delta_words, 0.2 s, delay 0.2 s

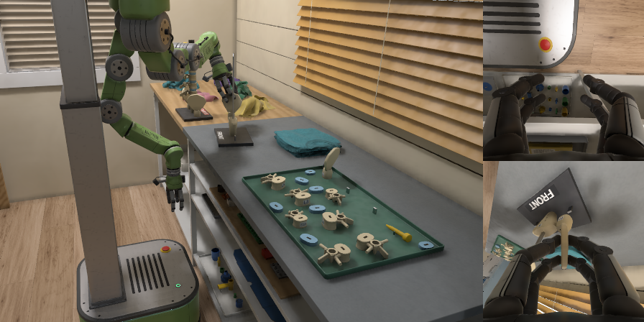R -37 417 1678, 37 84 -39, 38 25 89, 2, tips 19 -8 146, 18 10 146, -18 9 145, -18 -9 145. L -282 883 1594, 0 100 0, -35 0 94, 59, tips 18 38 146, 18 -38 147, -18 -38 146, -18 38 147. Base. Camera 1320, 1 39 92, 100 -2 0

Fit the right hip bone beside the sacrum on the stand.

R down 8 away 2 ccw 1 close 2t500529482i500457468m500460470r500538472 L right 0 open 1t500500500i500499500m500500500r500500500 B500500500
